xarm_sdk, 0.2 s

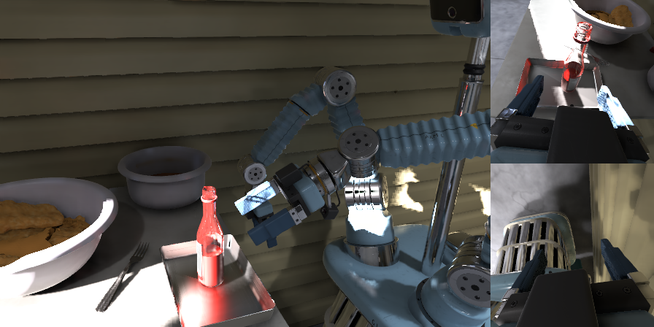R 361 -267 565, -21 1 -98, 0 -100 -1, 94. L 562 124 862, 86 -11 -50, -13 -99 0, 94. Camera 784 690 1206, -32 -87 -37, -94 34 1
right.set_servo_cartesian([360.5, -267.2, 565.0, -179.7, 12.1, 0.1])
right.set_gripper_position(850)
left.set_servo_cartesian([562.1, 124.0, 861.8, 179.8, -60.0, -7.2])
left.set_gripper_position(847)

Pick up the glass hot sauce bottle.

right.set_servo_cartesian([360.6, -267.2, 565.0, -179.6, 12.1, 0.1])
left.set_servo_cartesian([562.2, 124.2, 862.6, 179.9, -60.0, -7.2])
